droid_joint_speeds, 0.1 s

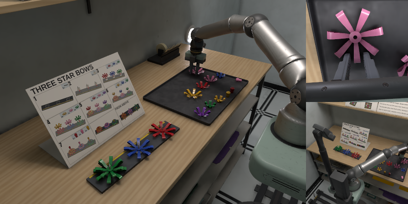R joints 44 65 29 56 -29 64 -112, 631 -353 825, 0 0 -100, -100 -8 0, 25. Torso joints 494. Camera 50 863 1455, 49 -68 -53, -81 -59 0

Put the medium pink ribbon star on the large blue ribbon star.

[0.00, 0.00, 0.00, 0.00, 0.00, 0.00, 0.00, 0.94, 0.000]
